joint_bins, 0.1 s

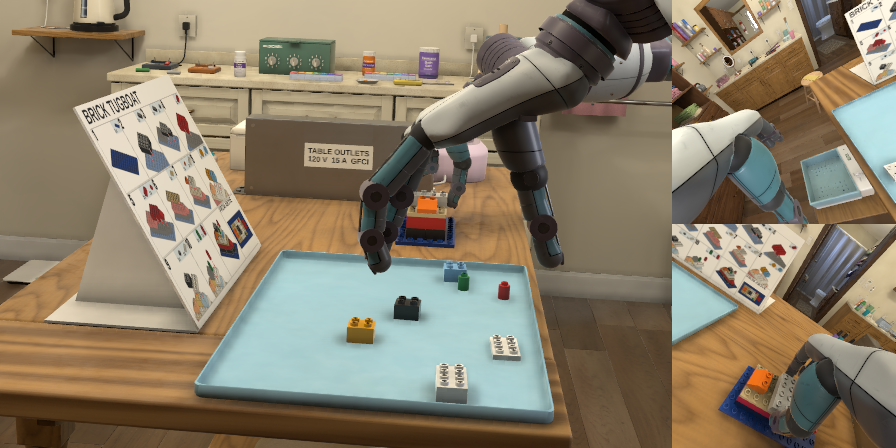R joints 134 71 -99 109 71 -55 36, 769 -373 68, 0 0 -100, 99 15 0, 36, tips 21 20 153, 21 97 154, 9 55 79. L joints 104 98 -50 123 76 -78 46, 580 542 215, 0 0 -100, -94 -33 0, 119, tips 22 14 152, 30 -130 154, 6 -130 154. Torso joints 281. Base. Camera 458 1436 438, 24 -94 -23, -97 -26 4

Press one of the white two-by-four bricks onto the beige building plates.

129 128 129 128 129 127 128 48 127 118 130 127 137 130 128 128 128 128 129 128 128 128 128 128 255 128 128 128 128 128 128 128 128 128 128 128 128 128
